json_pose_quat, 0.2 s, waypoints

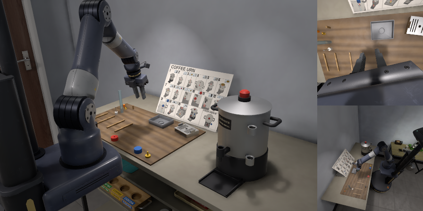R 538 230 958, 24 4 -97, 23 -97 2, 30. Base. Camera -342 -832 1460, 64 67 -38, 71 -70 -6
{"arm": {"position": [0.538, 0.230, 0.958], "rotation": [0.006, -0.986, -0.114, -0.121], "gripper": 0.030}, "base": [0.000, 0.000, 0.000]}

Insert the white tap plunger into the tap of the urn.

{"arm": {"position": [0.537, 0.327, 0.923], "rotation": [0.005, -0.987, -0.069, -0.143]}}
